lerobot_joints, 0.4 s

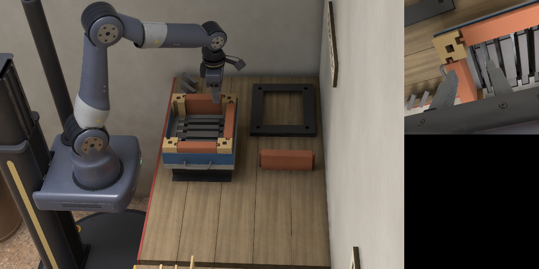R joints -29 24 86 0 70 29, 430 209 203, 0 1 -100, 0 -100 -1, 46. Torso joints 410. Base. Camera 642 -1259 1465, -13 71 -69, 99 11 -8
{"j1.pos": -29.2, "j2.pos": 23.6, "j3.pos": 86.4, "j4.pos": 0.5, "j5.pos": 69.9, "j6.pos": 28.8, "grip.pos": 42, "t1.pos": 409.7, "forward.pos": 0.0, "left.pos": 0.0, "turn_left.pos": 0.0}

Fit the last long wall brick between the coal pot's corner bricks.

{"j1.pos": -17.0, "j2.pos": 33.9, "j3.pos": 75.4, "j4.pos": 0.3, "j5.pos": 70.5, "j6.pos": 17.3, "grip.pos": 42, "t1.pos": 409.7, "forward.pos": 0.0, "left.pos": 0.1, "turn_left.pos": 0.0}
